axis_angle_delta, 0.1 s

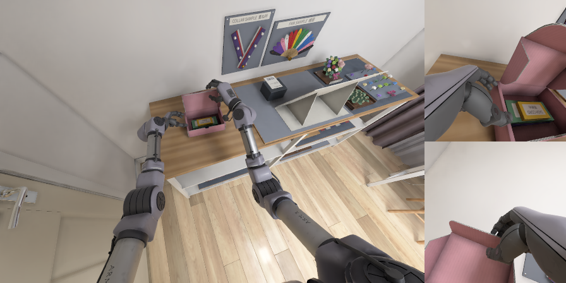R 755 -185 997, 74 45 -50, 56 1 83, 28, tips 15 25 124, 22 68 125, 5 68 126, -11 40 66, -27 38 59. L 743 -19 847, -1 -80 -60, -100 -4 7, 69, tips 25 -8 125, 25 -93 126, 5 -92 125, -11 -41 65, -27 -38 59. Base. Camera 224 -20 1486, 47 -15 -87, -32 -95 0

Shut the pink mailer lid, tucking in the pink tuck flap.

right position: -1.3 0.8 1.7; rotation: -0.31 0.92 0.24 5.2; gripper: 3.1; thumb: 0.0 -0.2 0.0; index: 0.0 0.2 0.0; middle: 0.0 0.2 0.0; ring: 0.0 0.0 -0.1; little: 0.0 0.0 0.0
left position: -0.8 -0.3 -1.2; rotation: 0.57 0.42 -0.71 1.1; gripper: 7.5; thumb: -1.0 0.6 0.0; index: 0.0 0.2 0.0; middle: 0.0 0.1 0.0; ring: 0.0 0.0 0.0; little: 0.0 0.0 0.0
base: 0.0 0.0 0.0
